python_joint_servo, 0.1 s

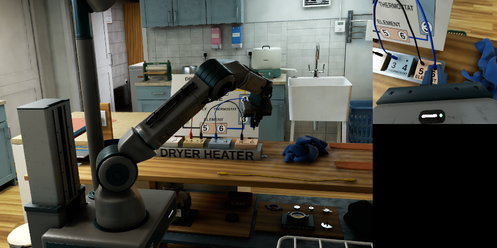R joints -26 49 48 73 -9 43 -48, 407 612 146, -15 59 -79, 96 27 1, 11. Torso joints 519. Base. Camera 518 -966 556, -24 94 -25, 97 23 -5
arm.servo_j([-0.450, 0.863, 0.834, 1.271, -0.150, 0.750, -0.831])
arm.gripper.move(0.011)
torso.move(0.519)
base.move(0.000, 0.000, 0.000)

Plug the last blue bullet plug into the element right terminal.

arm.servo_j([-0.396, 0.895, 0.876, 1.405, -0.106, 0.495, -0.830])
arm.gripper.move(0.002)
